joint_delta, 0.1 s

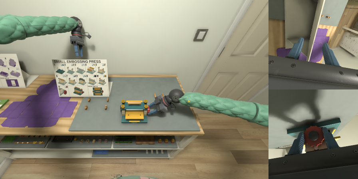R joints 53 60 -79 125 -93 44 143, 560 -109 55, -1 70 -71, -100 -1 0, 49. L joints 105 39 -117 63 119 -108 -69, 888 416 304, -50 0 -87, -87 1 50, 50. Torso joints 713. Base. Camera 146 -1 674, 71 0 -71, 0 -100 0

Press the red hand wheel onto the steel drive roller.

R500494500499495500506488 B500500500
